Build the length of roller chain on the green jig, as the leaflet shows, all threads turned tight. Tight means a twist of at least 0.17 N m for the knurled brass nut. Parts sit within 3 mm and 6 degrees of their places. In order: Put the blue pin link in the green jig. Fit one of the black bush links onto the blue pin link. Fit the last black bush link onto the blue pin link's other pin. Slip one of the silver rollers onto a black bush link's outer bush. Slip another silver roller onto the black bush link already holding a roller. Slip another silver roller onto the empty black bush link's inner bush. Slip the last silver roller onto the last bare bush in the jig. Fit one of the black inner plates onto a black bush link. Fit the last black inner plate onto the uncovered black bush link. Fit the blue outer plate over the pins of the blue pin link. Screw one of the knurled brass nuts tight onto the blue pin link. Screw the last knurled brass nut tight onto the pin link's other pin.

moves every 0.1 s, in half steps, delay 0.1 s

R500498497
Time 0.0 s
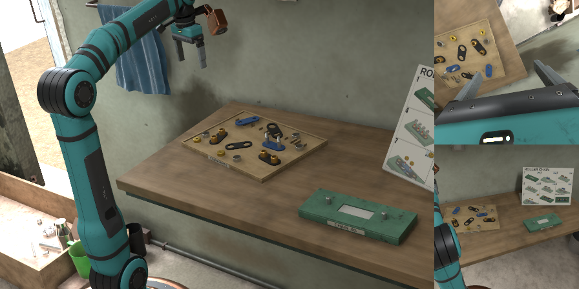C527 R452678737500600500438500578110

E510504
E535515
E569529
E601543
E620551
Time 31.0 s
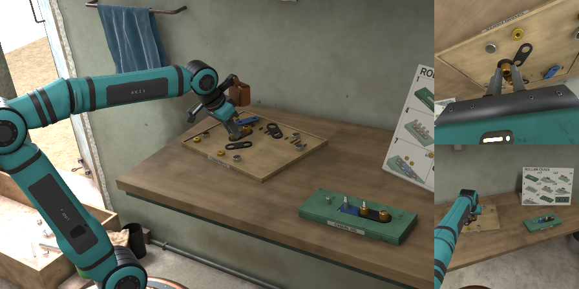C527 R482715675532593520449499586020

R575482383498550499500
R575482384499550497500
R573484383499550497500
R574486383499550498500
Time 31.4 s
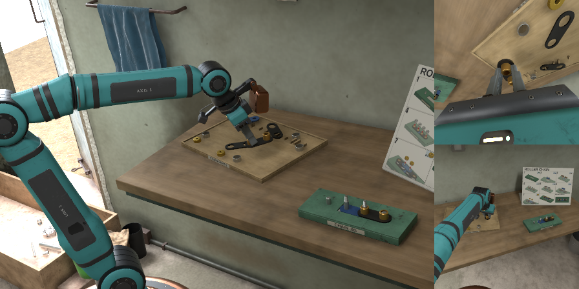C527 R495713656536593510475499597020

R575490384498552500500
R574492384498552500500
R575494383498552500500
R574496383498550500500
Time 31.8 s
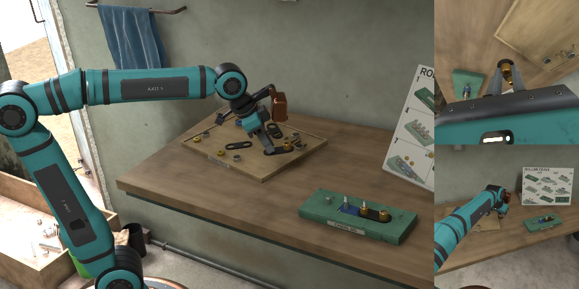C527 R507711637538593499503499600020

R574498383498550498500
R574500383498550498500
R574502384500550498500
R576504384499550498500
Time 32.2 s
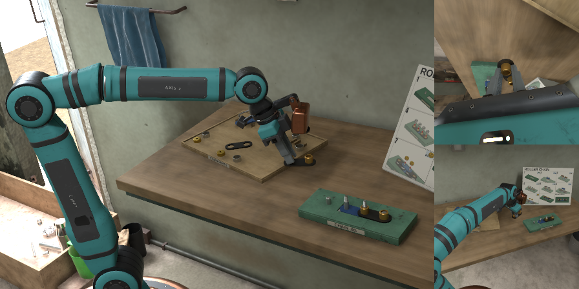C527 R519711618536593488531500595020

R574508385500550500500
R567512393497548499500
R559516407497542499500
R541516433497530499500
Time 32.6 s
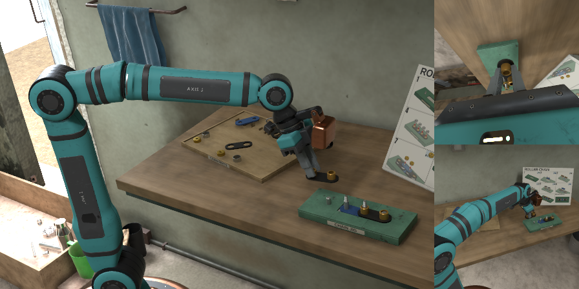C527 R532712599531593479557499582020

R526514459499518498500
R512510480
hold
hold
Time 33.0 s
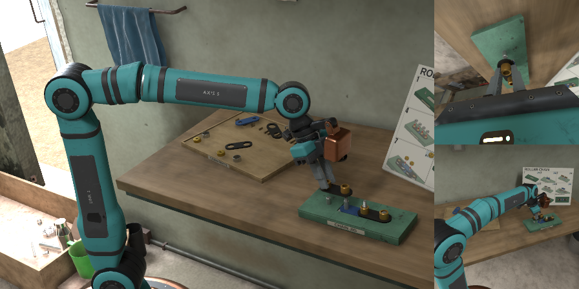C527 R538715590528593475567500574020

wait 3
R496496501
hold
hold
R497498503
R497500503
R497508503
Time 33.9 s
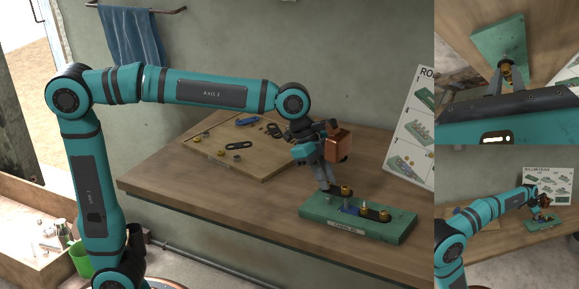C527 R538715590528592474568500574020

R497516503
R499522501
R497524500
R497520500
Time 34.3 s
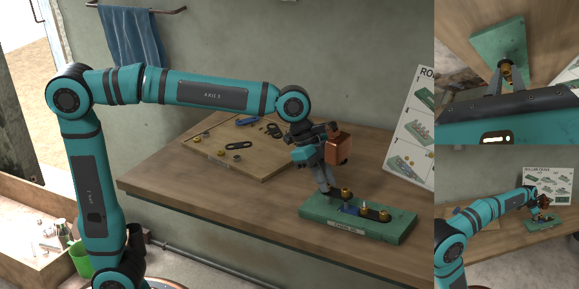C527 R538718591528592474568500574020

R497516500
R497514500
R497516500
R497518500
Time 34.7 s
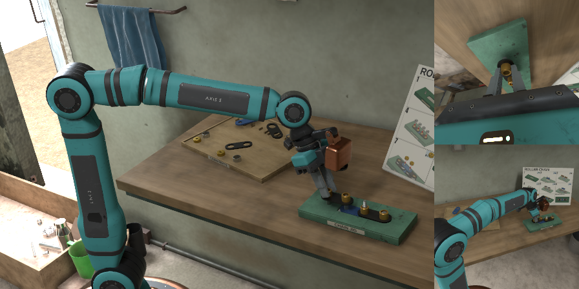C527 R538722591528592474568500574020

R499520501
R499518501
R499514501
hold
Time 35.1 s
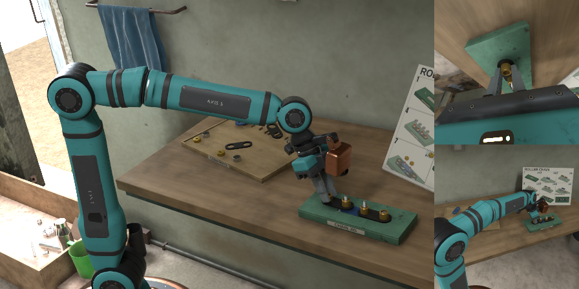C527 R538725591528592474567500574020

hold
hold
R497498500500500500511
hold
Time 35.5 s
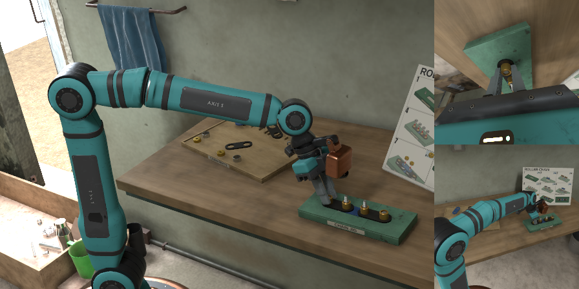C527 R538726591528592474568500574020

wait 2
R497496500
R497488500
R497478500
R496458501
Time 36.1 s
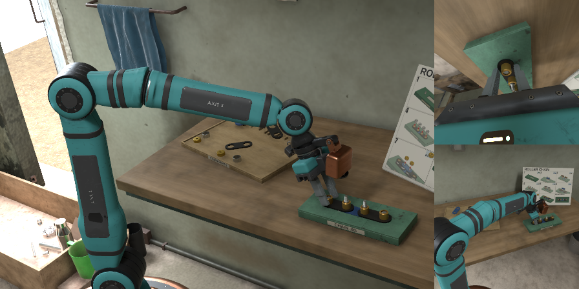C527 R538726591528592474567500574031

R496442504500498500500
R487434515500494500500
R473438533500490500506
R454452560500482500500
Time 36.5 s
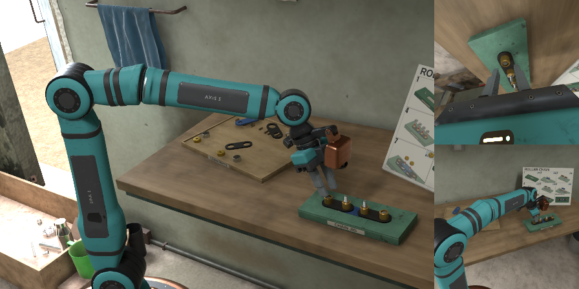C527 R537719591528593475567500574031

R437466583500476500500
R427480600500470500500
R420488606500466500500
R418494609500466500500
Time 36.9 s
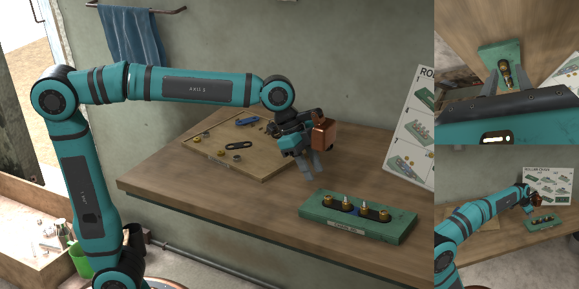C527 R529713603531592478557500582037

R416498610501466502500
R416504612503466501500
R417508611503466501500
R416514612503464501500
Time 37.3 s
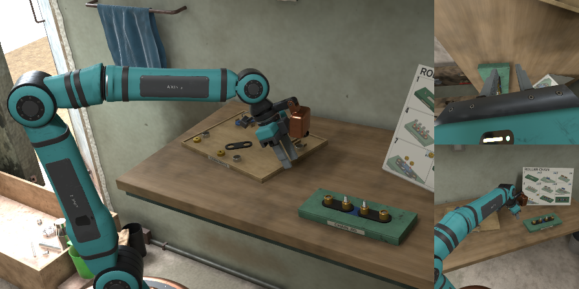C527 R516712621535592484541501591037

R417516612503466501500
R418520609503466501500
R418524610502466501500
R418528609500466502500
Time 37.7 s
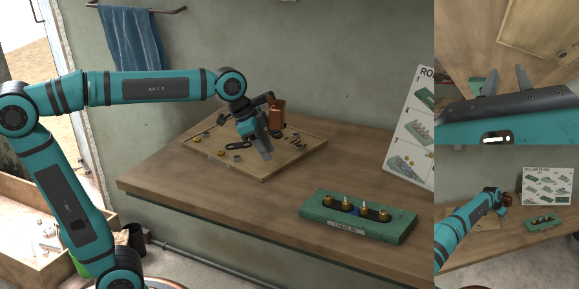C527 R502715639537593491522500598037

R420532608500466502500
R422536603502468502500
R427536596502470502500
R441530578502476500500
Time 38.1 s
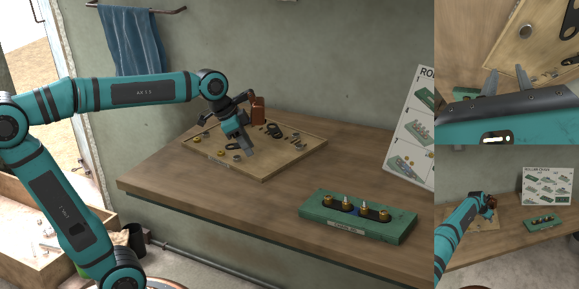C527 R489720657537593498503501600037

R456522558502482500500
R475512533502488500500
hold
hold
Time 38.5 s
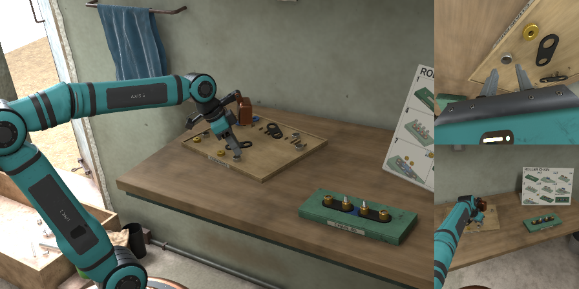C527 R482724667537593502492501600037

hold
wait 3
R500500498
hold
hold
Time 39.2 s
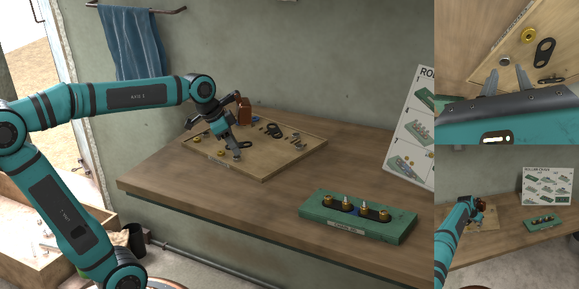C527 R481725668537593503490500600037

R498498498
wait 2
R498506498
R498514498
R498526498500502500500
R498530498
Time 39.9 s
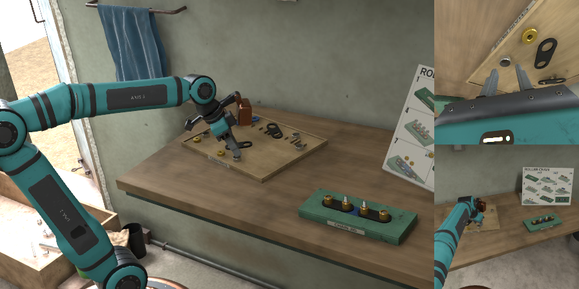C527 R481726668537593503490500600037

R500526498
R500520498
hold
hold
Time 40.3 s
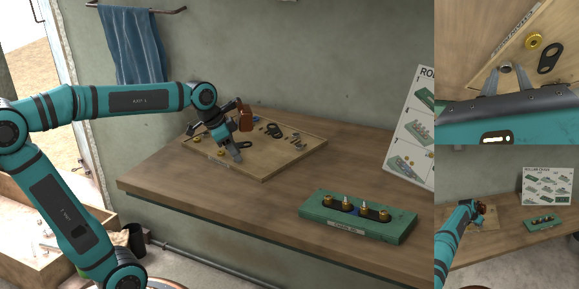C527 R481730668537593503491500600037

hold
R498498500500500500463
hold
hold
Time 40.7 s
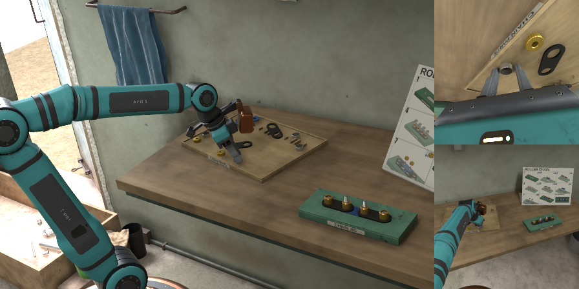C527 R481731668537593503491500600025

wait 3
R498488498
R500478496
R507460489
R518450476
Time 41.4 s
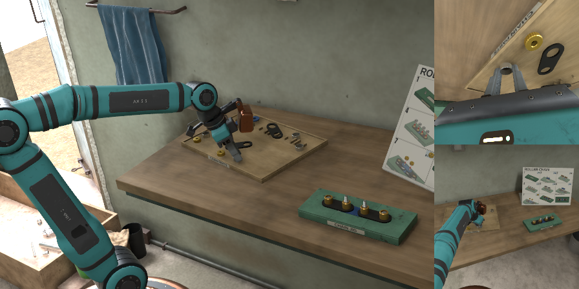C527 R481730668537593503491500600024

R538448451
R559452429
R576462410
R585466401
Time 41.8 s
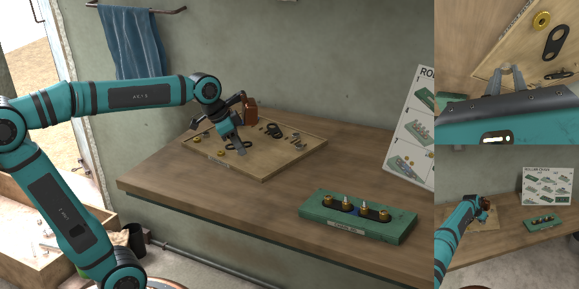C527 R485723663537593503491500600024

R590470396
R590472394
R590474392
R590478392
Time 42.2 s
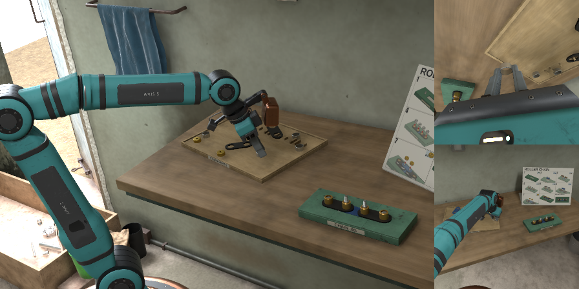C527 R501717646536593504491499600024

R590480392
R592482392498502500500
R590484392
R592486392
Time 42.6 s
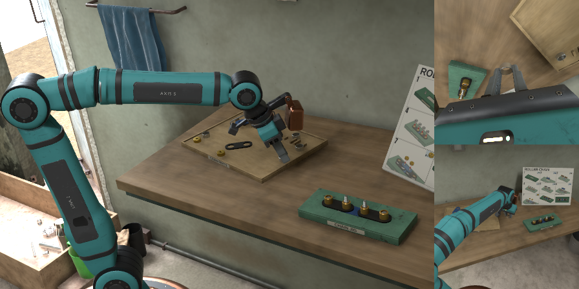C527 R516714628536593504491500600024

R591490393500502498500
R591492393
R591494393
R591494393
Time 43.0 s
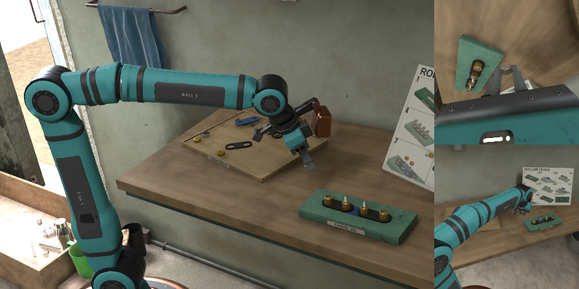C527 R531712610536593503492499600024

R591498393
R590500393498502500500
R590502395
R590504394
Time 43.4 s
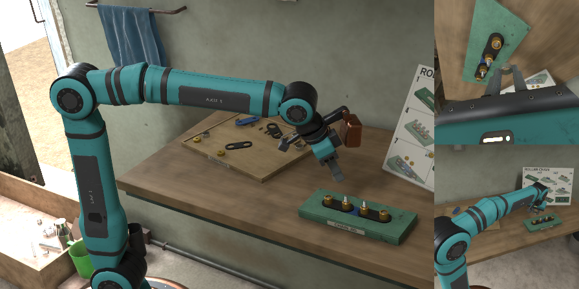C527 R545712595537593503492499600024

R585508398
R581514405
R563526424
R544534445
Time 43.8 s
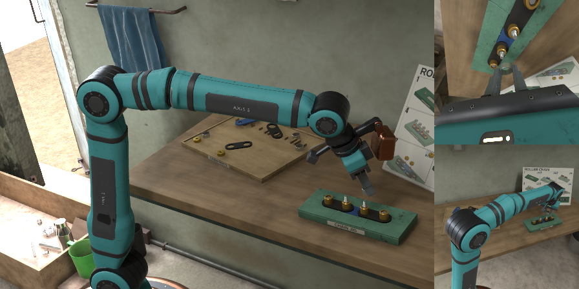C527 R562714576536593503493500600024

R522536469
R509528487
R500516496
R498506500
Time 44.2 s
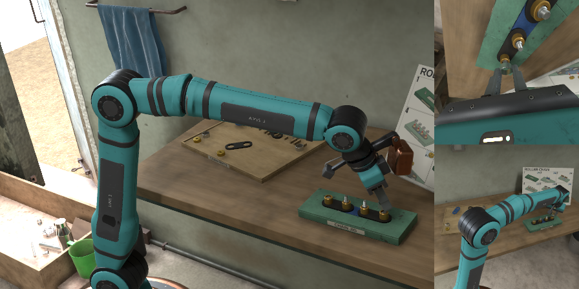C527 R568720569536593503493500600024

hold
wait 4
R496496502
hold
hold
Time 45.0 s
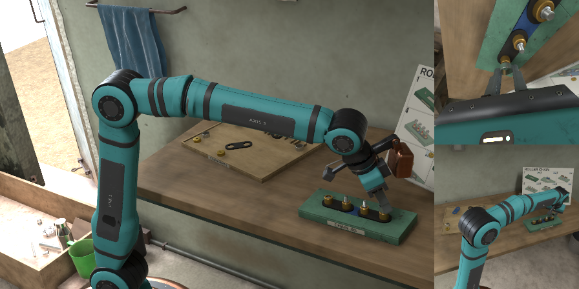C527 R568721568537593502493500600024

R496498502
R496500500
R496504500
R496506500
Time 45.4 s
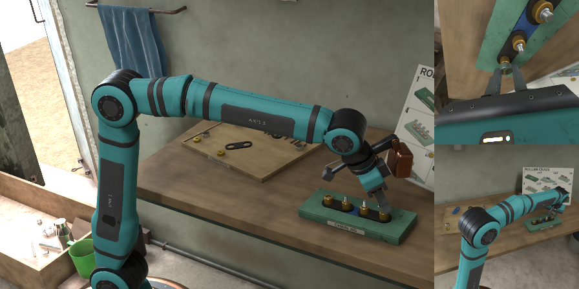C527 R567721569537593502493500600024

R498510500
R498512500
R498516500
R496518500
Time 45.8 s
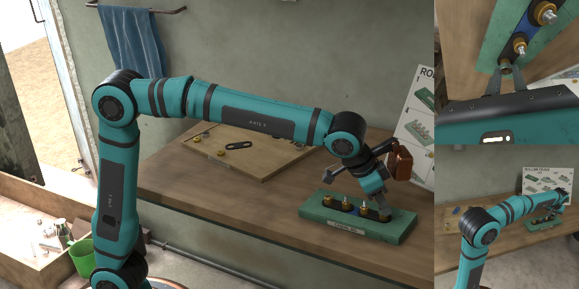C527 R567723569536593502493500600024

R498516500
R498512500
hold
hold
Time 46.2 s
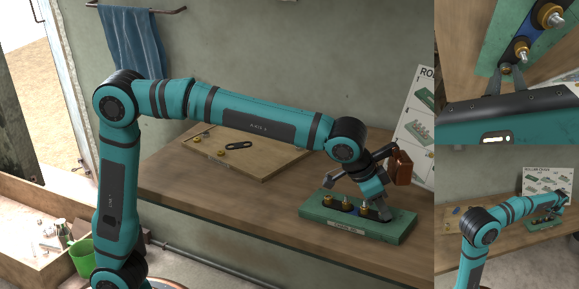C527 R568726569537593502493500600024

hold
R496498500
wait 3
R498498502500500500511
hold
hold
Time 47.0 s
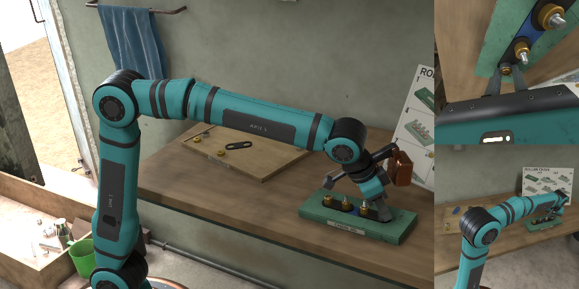C527 R567727569537593502493500600025

hold
R496496500
R496488500
R496476500
R498456500
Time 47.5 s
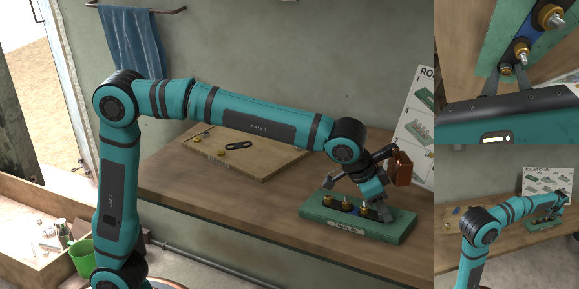C527 R567727569536593502493500600035

R498440504
R493434518500498498500
R485438537500494498500
R475452568500488498500
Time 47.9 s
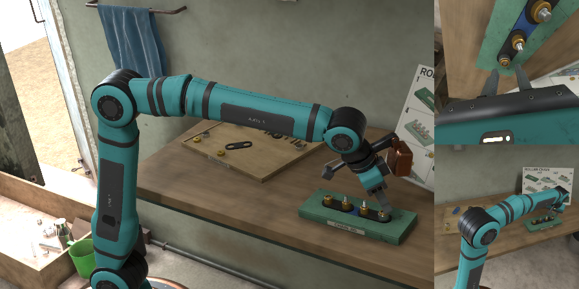C527 R567719569536593502493500600035

R466466596500484498500
R461480619500480498500
R457486626500478498500
R454490631500478498500
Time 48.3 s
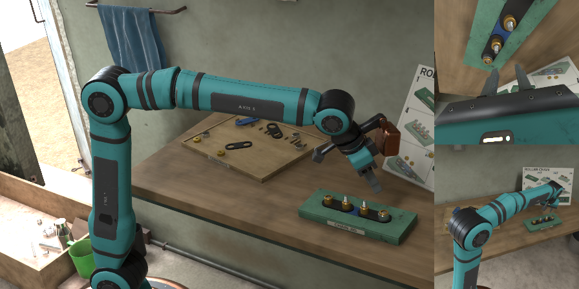C527 R563713583537593505485500599035

R454494630502478498500
R455496632502478498500
R455498631502478499500
R455500631502476499500
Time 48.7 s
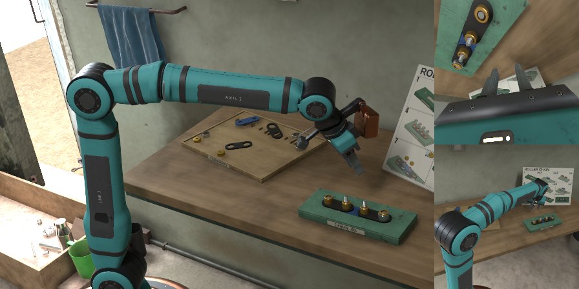C527 R556712604537592510473501596035

R455502630503476499500
R454506630503478499500
R455506631501478498500
R455510631501478498500
